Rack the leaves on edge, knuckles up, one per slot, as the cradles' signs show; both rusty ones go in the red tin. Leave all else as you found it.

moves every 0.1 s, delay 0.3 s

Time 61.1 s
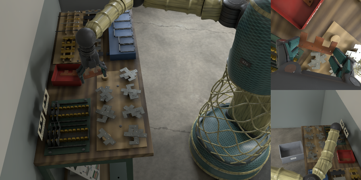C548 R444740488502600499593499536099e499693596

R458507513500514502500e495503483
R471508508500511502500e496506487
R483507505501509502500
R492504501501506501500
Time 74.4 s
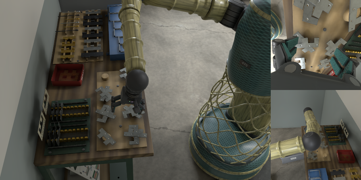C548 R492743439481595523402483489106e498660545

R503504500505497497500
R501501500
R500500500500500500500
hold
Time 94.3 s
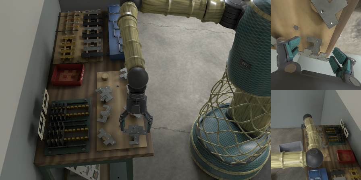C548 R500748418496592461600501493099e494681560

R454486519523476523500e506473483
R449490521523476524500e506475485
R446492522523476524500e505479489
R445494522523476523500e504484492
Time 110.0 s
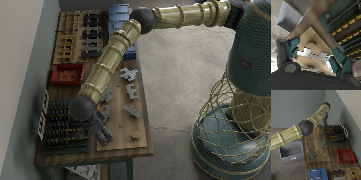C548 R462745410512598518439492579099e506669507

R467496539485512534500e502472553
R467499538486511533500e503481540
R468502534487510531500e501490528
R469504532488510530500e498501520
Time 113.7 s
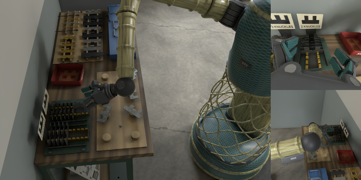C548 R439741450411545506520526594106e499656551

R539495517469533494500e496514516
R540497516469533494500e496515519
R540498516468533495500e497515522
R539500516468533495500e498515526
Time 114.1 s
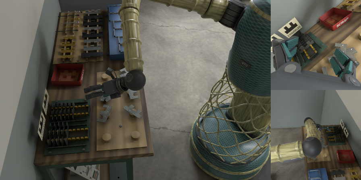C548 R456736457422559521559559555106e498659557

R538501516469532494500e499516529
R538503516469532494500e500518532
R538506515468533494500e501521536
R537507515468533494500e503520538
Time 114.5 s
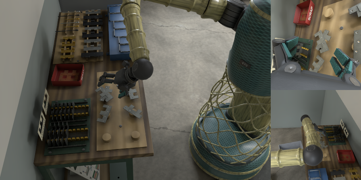C548 R473735464438575523576565490106e497666567

R535510514468532494500e505521540
R533513513468532494500e507523542
R527517511471529494500e508523539
R519518508476523495500e508520532
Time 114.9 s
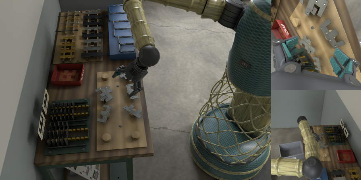C548 R488738471453588510561540431106e497674582

R512517504485515497500e504517521
R507514502493507498500
R503509500
hold
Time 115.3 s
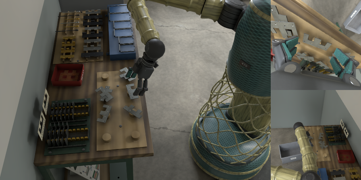C548 R499745475460591491530504405106e500683598

hold
hold
R499501500
R498504500
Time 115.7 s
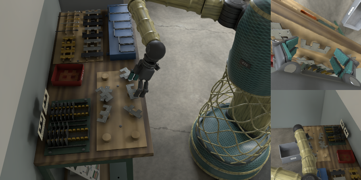C548 R500748476461591489526500403106e501686600

R499508500
R500511500500499500500
R501512500
R501511500
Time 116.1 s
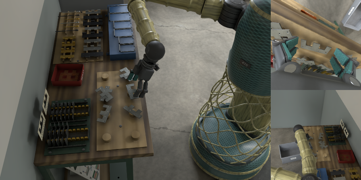C548 R499749476461592489526500404106e501686600

R501508500
R500505499
R500502499
hold
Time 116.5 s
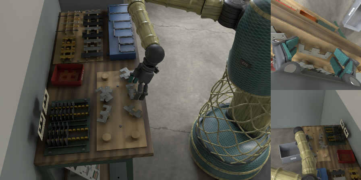C548 R499754476461592489527500404106e500687600

hold
R501500500500500500484
hold
hold
hold
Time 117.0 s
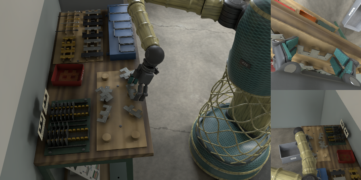C548 R499755476461592489527500404106e500688600

R500497500
R500494500
R500488500
R501482499e501495499
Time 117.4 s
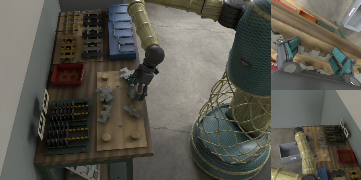C548 R499755476461592489527500404099e500688600

R500479498504497501500e499492494
R497479496510491502500e496489487
R490479490517483503500
R482480482524476504500
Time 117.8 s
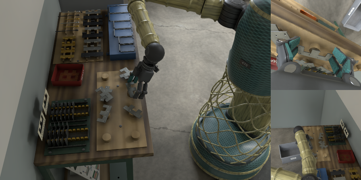C548 R499750476461592489527500404099e501686600

R474480475529472505500
R469483470531470506500e492475441
R466487467531469506500e494480443
R465491465530469506500e497481444
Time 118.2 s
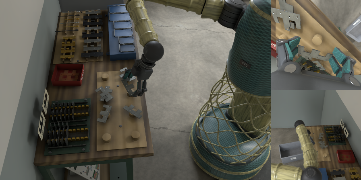C548 R495742472459591501549523416099e498679590

R463493464530469506500e500481446
R463495464530469507500e503481449
R462497464529469507500e505484453
R461498464529469506500e507485455
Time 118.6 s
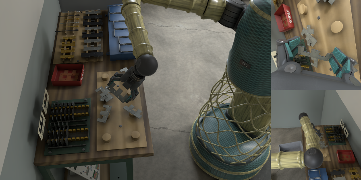C548 R480736458447583519574556463099e496669565

R461500464529469506500e507489459
R461502463529469506500e508490463
R461504464529468506500e508491467
R461506465529468506500e507495471
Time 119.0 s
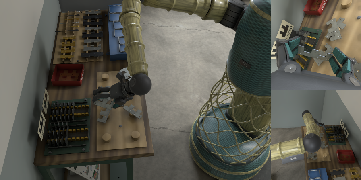C548 R464735443431567525572565526099e498662544

R462509466529468506500e506498474
R463513467530468506500e506500477
R466514472528470505500e504501483
R473515479523475504500e502503489
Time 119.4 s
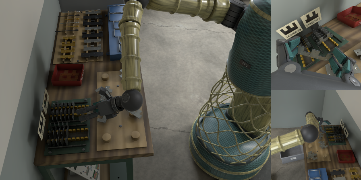C548 R447736427416552516543546578099e501658529

R481514487517481503500e501502495
R489512494511487502500e500502499
R495507498506493501500e499502501
Re499502501
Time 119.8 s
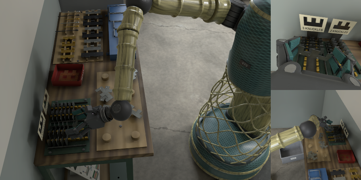C548 R433742415409542498503510599099e504659520

R501501500500499500500
hold
hold
R500502499
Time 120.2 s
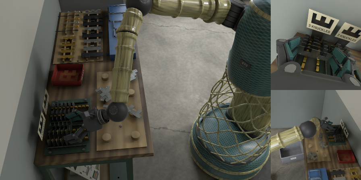C548 R429745414409541492491499600099e503660520

R500505498499499501500
R500509499
R500511500
R501509500
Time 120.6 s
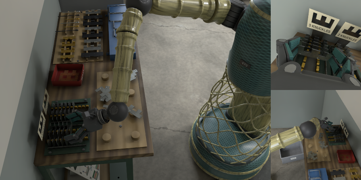C548 R430746414409541491490499599099e503660520

R501507499
hold
hold
R500500500
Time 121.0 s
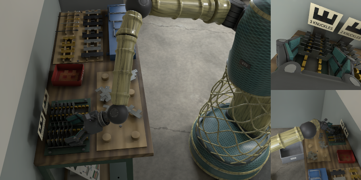C548 R430750413409540490489500599099e503662519

hold
R500500500500500500510
R500500500500500500507
hold
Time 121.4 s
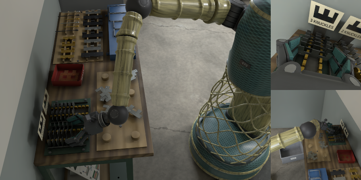C548 R430751413409540490489500599099e503663518

hold
R502499500
R505495500
R509490501500500499500
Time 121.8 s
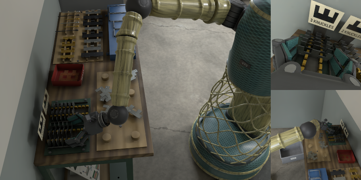C548 R429751413409540490489500599106e503663518

R514487506500499494500e499487517
R519486513501497488500e497483530
R524486526503494482500e497476546
R531487538504493478500e498474559
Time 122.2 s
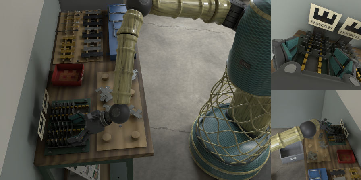C548 R432749414410542490489500599106e503661519

R534488546504493476500e500476566
R534491549504493475500e501483567
R533494551505493476500e502490565
R532496553507493476500e503497562
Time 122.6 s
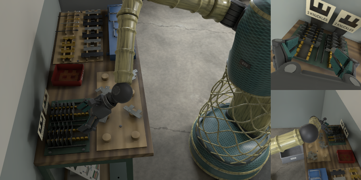C548 R444743427425564486481499598106e502651537

R532497554507493476500e504502558
R532497554507493476500e505506555
R532499554508493476500e505510549
R531501555509493477500e506511544
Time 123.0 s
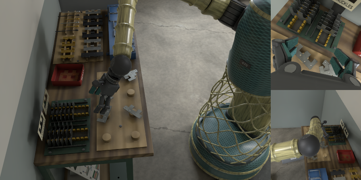C548 R457740449452587486470500595106e503646565

R531503555510493477500e506512540
R530503555511493476500e505514534
R530506555512493475500e503516527
R529509553513492476500e502514520
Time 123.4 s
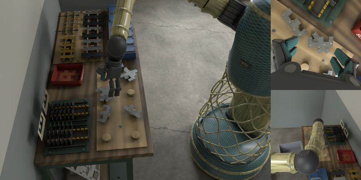C548 R471740472484598493460500592106e505650587

R524511545513493478500e500511510
R518512533511494481500e497510500
R511512519509495486500
R506510510506497490500
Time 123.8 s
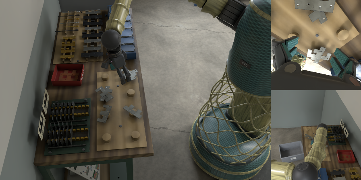C548 R483743495517598510450500587106e507656600

R503505504504499495500
hold
hold
R500500499
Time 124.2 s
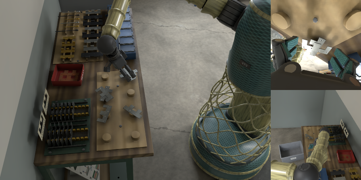C548 R487747503534592521445501584106e506659600

hold
hold
hold
R501500499
